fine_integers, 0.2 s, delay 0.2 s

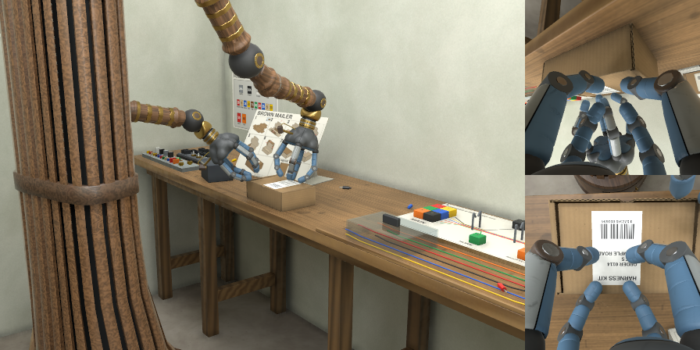R 634 -228 98, -34 13 -93, 87 42 -26, 55, tips 0 -38 179, 38 0 179, -1 36 178, -37 1 178. L 570 -95 109, 45 -58 -68, 29 81 -51, 37, tips 0 28 178, 28 0 178, 0 -28 179, -28 0 179. Base. Camera -1089 -1367 594, 78 58 -23, 59 -81 -1
63448,-22790,9788,-15087,-23219,1077,5453,0,-3773,17871,3781,-8,17856,-88,3640,17842,-3670,119,17820,57009,-9481,10870,1860,24614,-8071,3702,0,2820,17836,2814,-21,17837,17,-2842,17882,-2827,-18,17856,0,0,0

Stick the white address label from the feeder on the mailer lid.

63394,-22850,9181,-15068,-23153,1113,7094,0,-3791,17877,3818,-8,17869,-382,5286,18272,-5426,210,18358,59602,-6878,8718,4624,25204,-8728,3705,0,2800,17830,2808,-20,17814,16,-2801,17871,-2799,-17,17847,-2,1,0
